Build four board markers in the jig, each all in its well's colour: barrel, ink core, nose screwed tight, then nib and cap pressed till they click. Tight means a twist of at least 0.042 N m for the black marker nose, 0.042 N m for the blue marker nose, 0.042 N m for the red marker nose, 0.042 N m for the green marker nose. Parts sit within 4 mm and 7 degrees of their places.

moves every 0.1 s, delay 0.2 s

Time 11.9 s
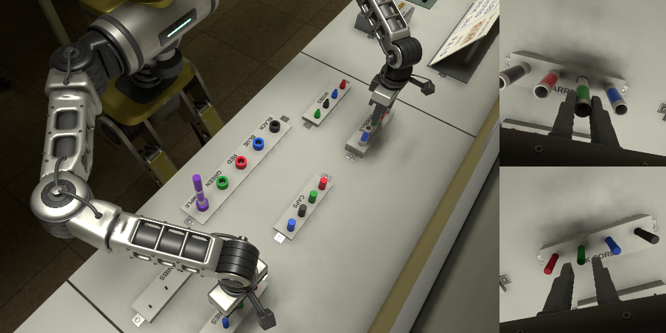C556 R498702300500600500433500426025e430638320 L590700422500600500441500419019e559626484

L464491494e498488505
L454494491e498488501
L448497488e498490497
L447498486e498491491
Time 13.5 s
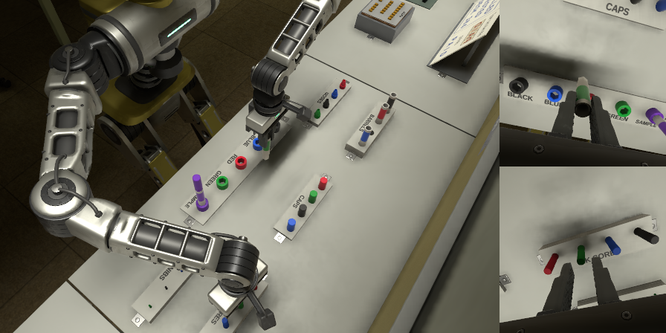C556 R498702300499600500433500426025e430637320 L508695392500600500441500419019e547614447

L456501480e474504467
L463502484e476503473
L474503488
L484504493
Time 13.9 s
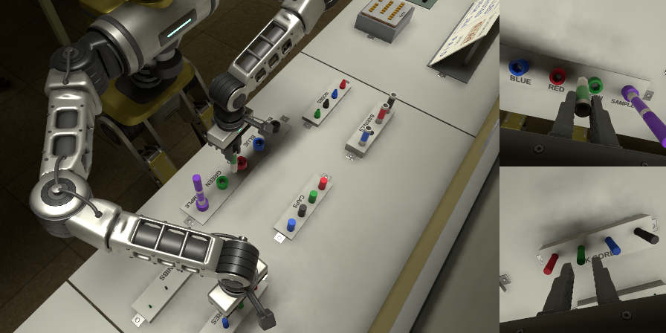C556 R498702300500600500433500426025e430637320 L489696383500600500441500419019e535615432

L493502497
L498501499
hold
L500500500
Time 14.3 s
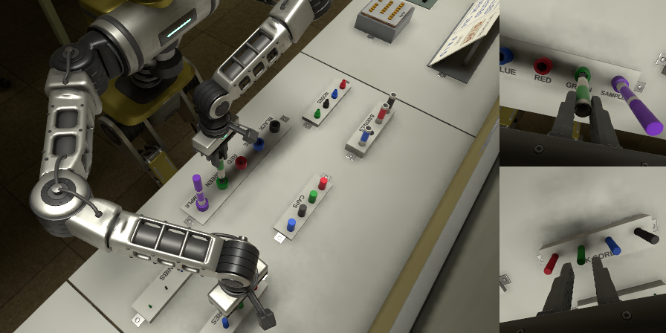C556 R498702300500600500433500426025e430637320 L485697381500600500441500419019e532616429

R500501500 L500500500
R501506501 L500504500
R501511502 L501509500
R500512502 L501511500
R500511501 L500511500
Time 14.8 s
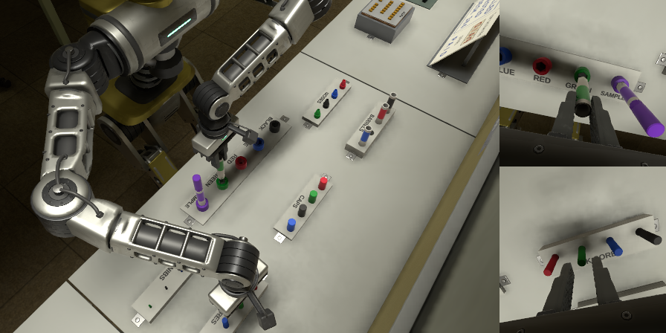C556 R499705301500600500433500426025e430638320 L485699381500600500441500419019e532617429

R500508500 L499510500
R500505500500500500484 L500510500
L500513500
L500514500
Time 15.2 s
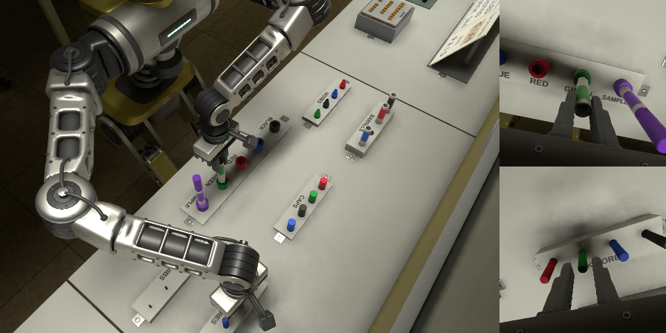C556 R498708301500600500433500426011e431639321 L485703381500600500441500419019e532620428

L500511499
L500506500
L500502500
L500502500
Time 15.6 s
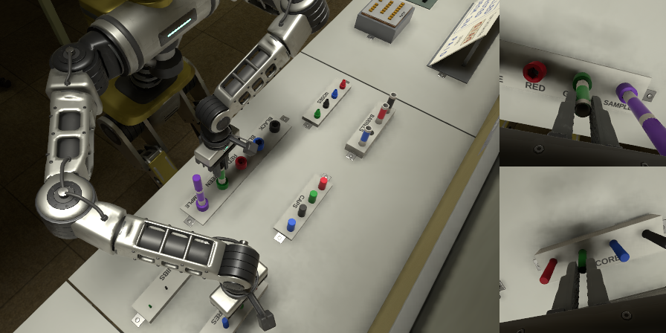C556 R499708301499600500433499426011e431639321 L485708381500600500441500419019e532622427

hold
hold
L500500500
hold
hold
hold
L500500500500500500515
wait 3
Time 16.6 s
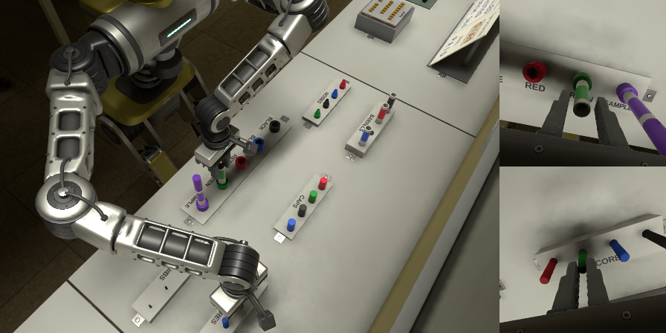C556 R499708301499600500433500426011e431639321 L485708381500600500441500419034e532622427

R500498500 L500498500
R500493500 L500495500
R500485500 L500489500
R500478500 L500483500
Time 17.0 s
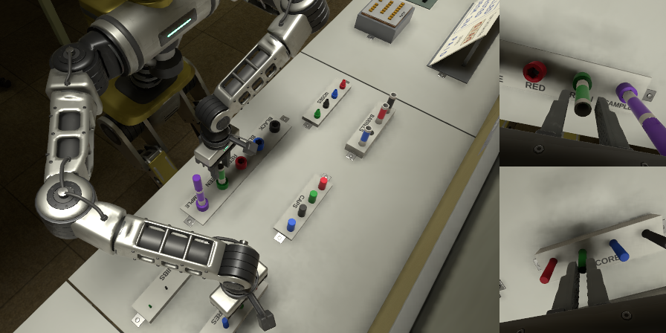C556 R498707301499600500433500426011e431639320 L485707381500600500441500419034e532622427

R499475504 L502481502500499500500
R498478512 L508485507500498500500
R497482524 L517491515500496500497
R495484536500499500500 L528497522500492500500
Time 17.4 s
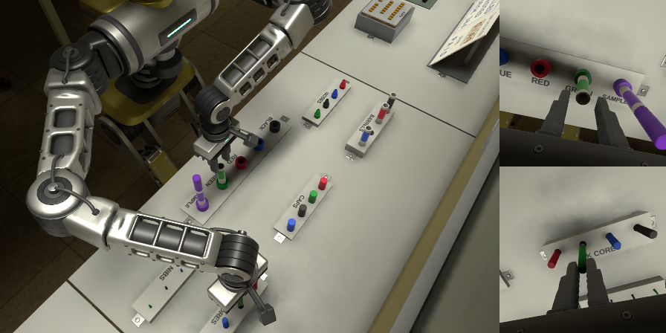C556 R498697303500600500433500426011e428635320 L486700382500600500442500419034e534618430

R493485545 L535502528500490500500
R492487548501498500500 L538505531501490500500
R492488550 L539505532501490500500e524494538
R493488550501499500500 L539506532500490500500
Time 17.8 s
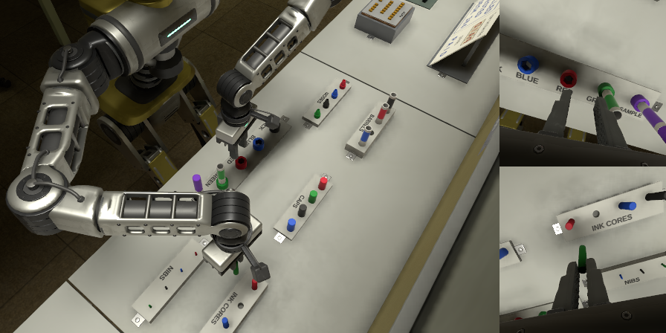C556 R495691321500600500435500424011e423632320 L500700394500600500453500412031e544615443

R493488550500499500500 L539507532500490500500
R493489550500498500500e505490501 L539508532501490500500
R493490550 L539508532501490499500
R492490550501499501500 L539507532500490499500
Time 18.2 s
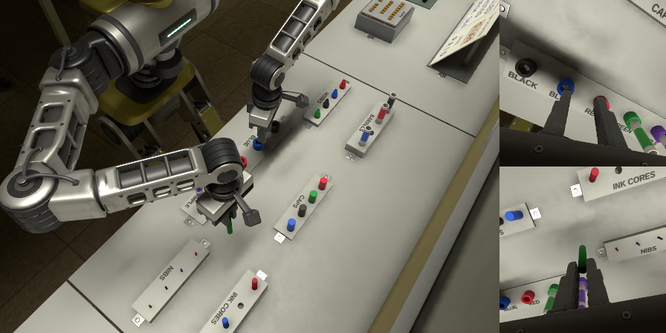C556 R491686343500600499436500423011e423629320 L517703409499600500468500405031e553615462

R492490550501498501500 L539507532500490500500e508502545
R493490550 L538508531500490500500e506509545
R493490548501499500500 L538508531500490500500e505519549
R494493541501499500500 L538509532501490500500e502523549
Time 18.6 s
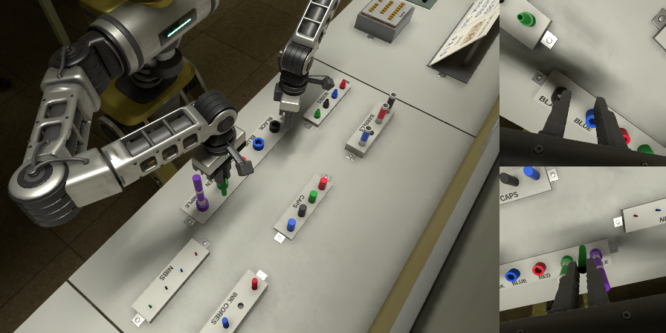C556 R487681365500600500438500422011e431626321 L534706423500600499482499402031e557617483

R495495533500499500500 L537508530501490499500e498519543
R496499523500499500500 L532508525500490499500e496513534
R498501513501499500500 L525507520500491500500e496512526
R499502505 L517507514501494500500e497512516
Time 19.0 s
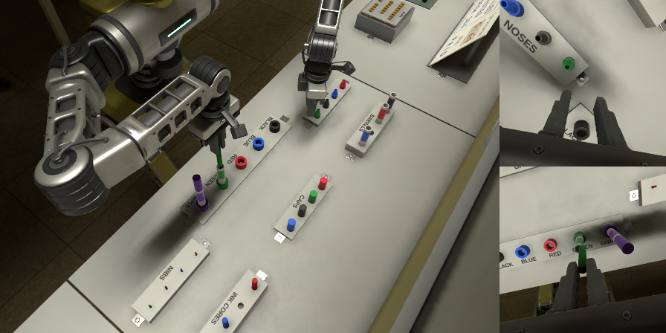C556 R485679380500600499439499421011e440622324 L549710436500600500498500400031e556626502

R500501501 L509506508501496500500e498508508
L504502502500498499500
hold
hold
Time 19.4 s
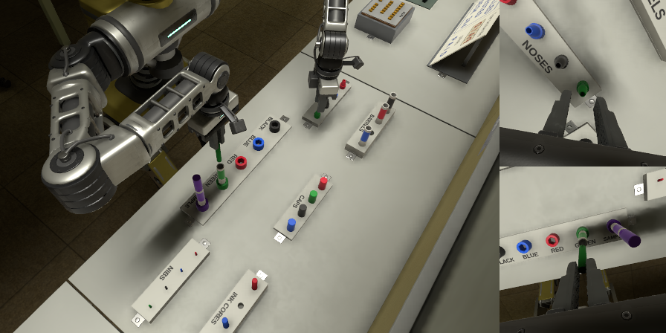C556 R485679381500600500439500420011e441623324 L554712440500600500505500400031e555629507

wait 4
R501500500
hold
hold
R500505499 L499506500
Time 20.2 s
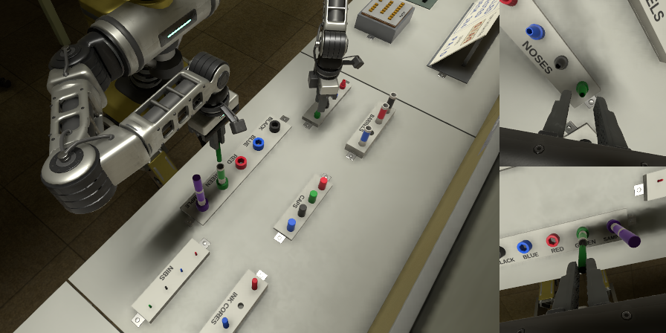C556 R485679381500600500439500420011e441623324 L554712440500600500505500400031e555629506

R500509498 L499513501
R500511499 L500518501
R500512500 L500520500
R500512500 L500518500
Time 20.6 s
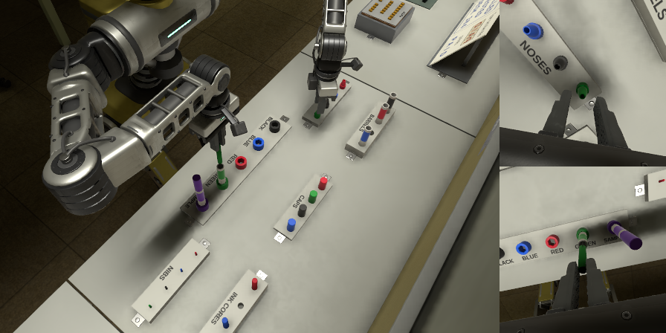C556 R485682381500600500440500420011e441625324 L554715440500600500505500400031e556631505

R500512500 L500513500
R500516500 L500508500
R500521500 L500504500500500500484
R500524500
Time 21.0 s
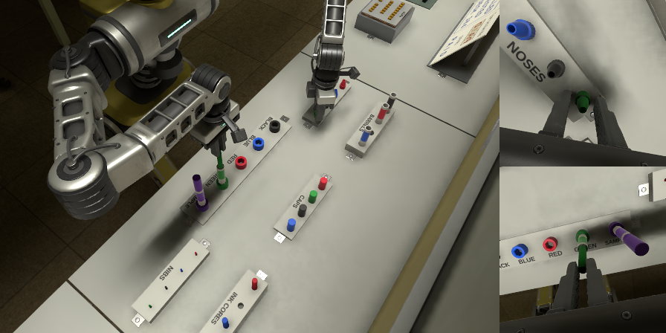C556 R485687381500600500439500420011e441628324 L554722440500600500505500400031e557633503

R500524500
R501521500e503507500 L500500500
R501517500
R500512500
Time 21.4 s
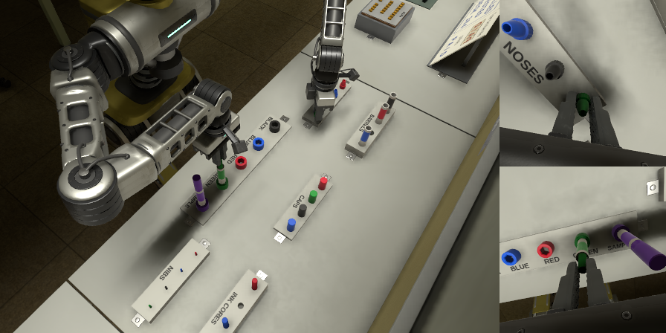C556 R485698381500600500440500420011e442633323 L554723440500600500505500400018e557633503

R499507500
R500502500
hold
hold
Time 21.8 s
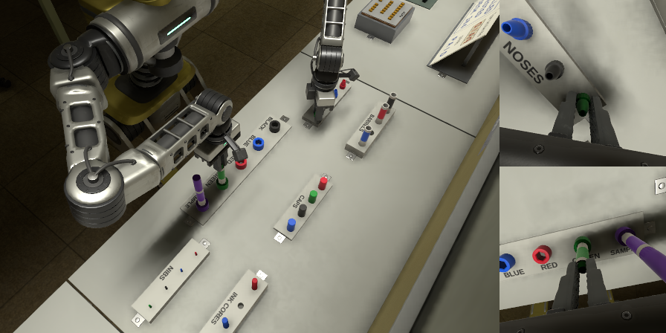C556 R485702381500600500439500420011e443635324 L554723440500600500505500400018e557633503

R500499500500500500514
hold
R500500500
hold
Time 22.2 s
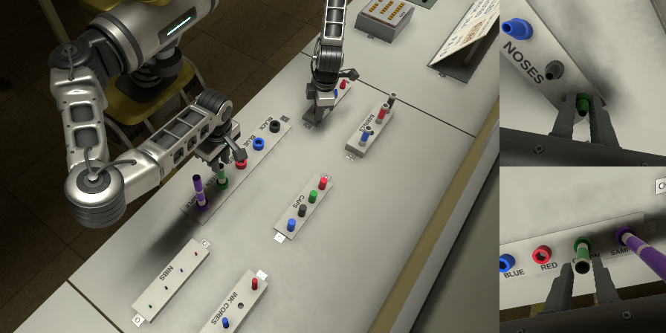C556 R485702381500600500439500420025e443635324 L554723440500600500505500400018e557633503

R500496500 L500498500
R500488500 L500495500
R501484496 L500491500
R503487487 L500488500
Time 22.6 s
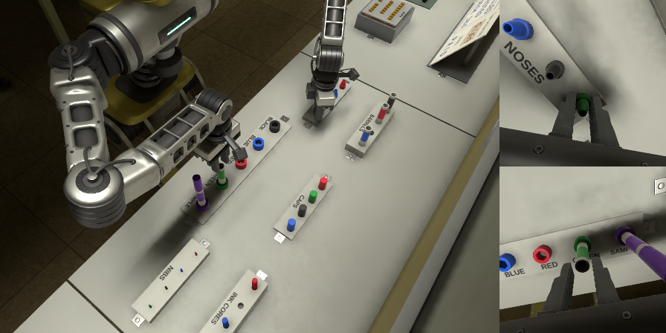C556 R485700381500600500439500420025e443633323 L554722440500600500505500400018e557632503

R504493475500501500500 L497486498500498500500
R500498463500502500500 L494487495500495500500
R494501455500503500491 L489488491500490500500
R487503452500503500500 L482489486500485501500
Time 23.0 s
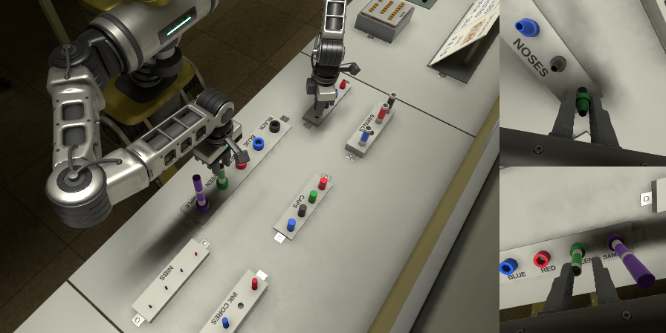C556 R486696371500600500438500421025e434632321 L553716439501600500508500400018e556630504

R481505453499503500500 L477489482500482501500
R477506455499503500500 L475490479500481500500
R475506457 L473491478500481500500e504494472
R472507459500502500500 L473491478500481500500e503493470
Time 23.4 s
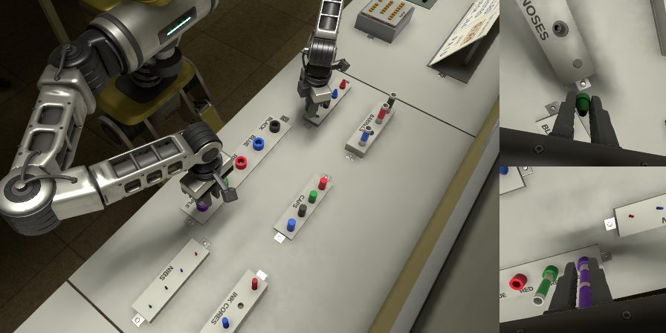C556 R479698350500600500435500424016e414633320 L544712432500600500533500406018e558629497

R471507460500503500500 L473491478500481500500
R470507460500503501500 L473492478500480500500
R470507460499503501500 L472493477500480500500
R470507460499502500500 L472493477499481501500
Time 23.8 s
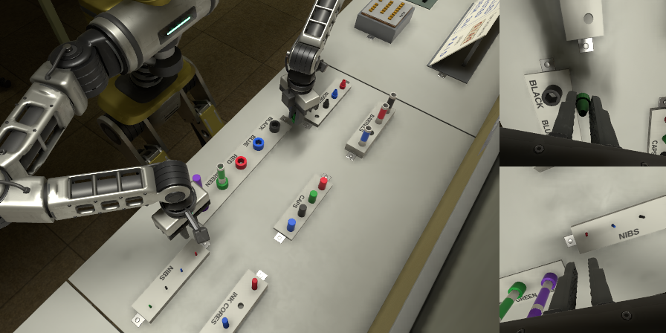C556 R466701332500600501432500427016e396635323 L532708422500600500559500419018e559627483

R471507460500502500500 L473492478499481501500
R472507460500503500500 L473492478500480500500
R476507462 L473493477500480500500e490495463
R481507466499502500500 L473493477500481500500
